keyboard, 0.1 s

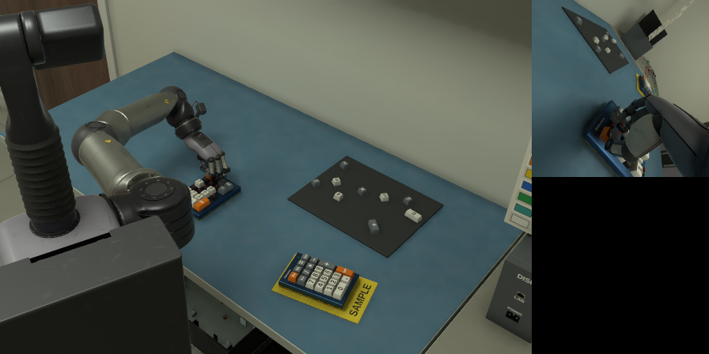R -112 953 1196, 8 99 -11, 76 -13 -64, 9, tips 14 24 91, 15 55 92, 6 37 62, -9 34 55. Base. Camera 1787, 1 62 78, 100 -1 0

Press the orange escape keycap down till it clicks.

> f5 w1
